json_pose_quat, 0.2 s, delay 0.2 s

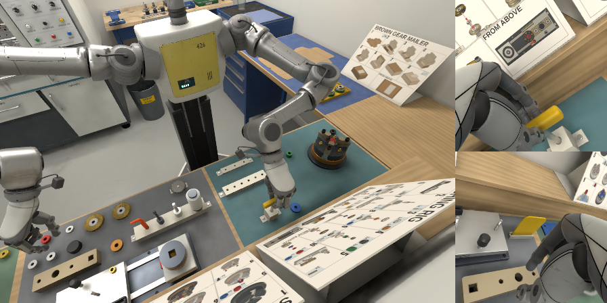R 474 -614 169, 0 1 -100, 71 -70 0, 10, tips 16 33 135, 17 71 136, 7 47 81, -11 43 71. L 669 13 121, 0 0 -100, -100 5 0, 9, tips 17 -38 134, 25 -63 135, 7 -63 135, -11 -44 66. Camera 897 -240 732, -60 27 -75, 47 88 -6
{"right": {"position": [0.474, -0.614, 0.169], "rotation": [0.003, -0.923, -0.384, -0.004], "gripper": 0.010, "thumb": [0.016, 0.033, 0.135], "index": [0.017, 0.071, 0.136], "middle": [0.007, 0.047, 0.081], "ring": [-0.011, 0.043, 0.071]}, "left": {"position": [0.669, 0.013, 0.121], "rotation": [0.000, -0.690, 0.724, 0.002], "gripper": 0.009, "thumb": [0.017, -0.038, 0.134], "index": [0.025, -0.063, 0.135], "middle": [0.007, -0.063, 0.135], "ring": [-0.011, -0.044, 0.066]}}

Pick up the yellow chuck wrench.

{"right": {"gripper": 0.011, "index": [0.017, 0.072, 0.136]}, "left": {"position": [0.668, 0.015, 0.160], "rotation": [0.000, -0.688, 0.726, 0.002], "gripper": 0.000, "thumb": [0.024, -0.086, 0.103], "index": [0.020, -0.036, 0.122], "middle": [0.005, -0.038, 0.121], "ring": [-0.011, -0.045, 0.061]}}
